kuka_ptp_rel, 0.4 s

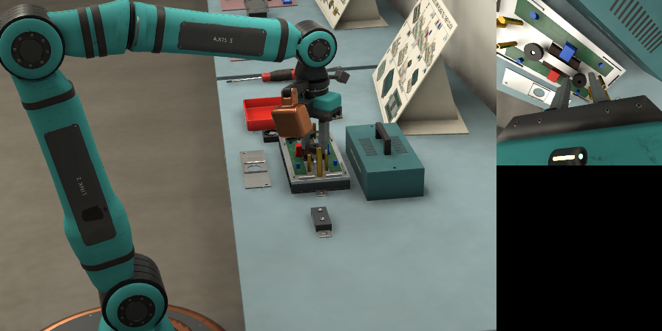R joints 10 -16 119 0 77 143, 481 -72 72, 0 0 -100, 46 -89 1, 34. Base. Camera -269 -1447 782, 36 83 -43, 91 -42 -5

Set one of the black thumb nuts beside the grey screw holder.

PTP_REL {A1 0.00, A2 0.00, A3 0.00, A4 -0.03, A5 0.01, A6 0.27}
GRIP(0.3)
